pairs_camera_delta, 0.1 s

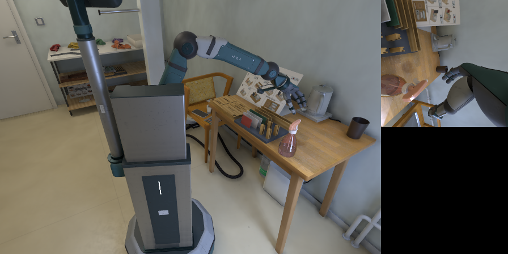R 490 -87 952, 44 89 7, 72 -40 57, 76, tips 15 1 125, 24 92 126, 7 92 125. Base. Camera 1475, -2 -83 -56

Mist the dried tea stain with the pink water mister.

position x=+0 y=-1 z=+2 rotation rx=-0.1 ry=+0.0 rz=+0.0 grip=+1 index index_x=+0 index_y=+0 index_z=+0 middle middle_x=+0 middle_y=+0 middle_z=+0 | base forward=+33 left=+0 turn_left=+0.0
